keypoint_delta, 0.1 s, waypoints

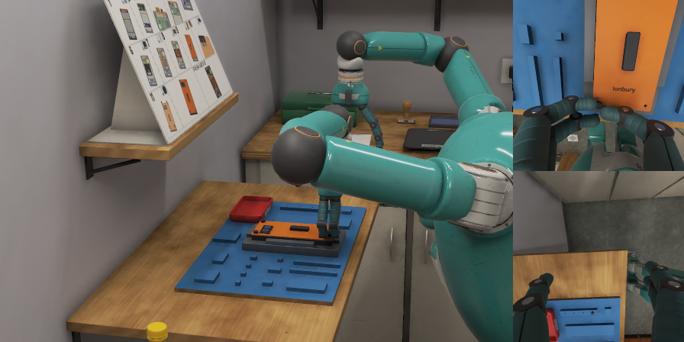R 217 572 2025, 0 100 1, 97 1 -24, 126, tips 0 -75 146, 12 74 147, -12 74 147. L 138 657 1611, -2 100 -5, 24 6 97, 1, tips 0 11 129, 12 -10 130, -12 -5 129. Base. Camera 1602, -1 30 95, 100 2 0

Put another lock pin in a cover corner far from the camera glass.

R500500500t500500500i500500500m500500500 L498504499501499496503499505t500496498i500505498m500499500 B499500500
